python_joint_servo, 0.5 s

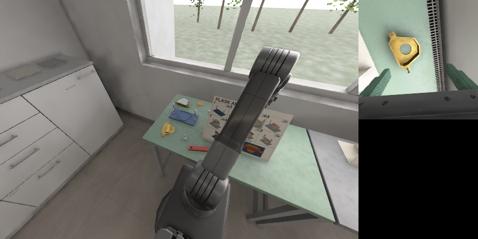R joints 13 53 55 1 57 83, 728 -218 1025, 25 -5 -97, 96 -10 26, 110. Torso joints 522. Base. Camera -95 33 1564, 62 29 -73, 42 -91 0
arm.servo_j([0.226, 0.923, 0.962, 0.013, 0.993, 1.447])
arm.gripper.move(0.110)
torso.move(0.522)
base.move(0.000, 0.000, 0.000)

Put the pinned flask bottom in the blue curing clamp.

arm.servo_j([0.207, 1.143, 0.750, -0.001, 1.247, 1.233])
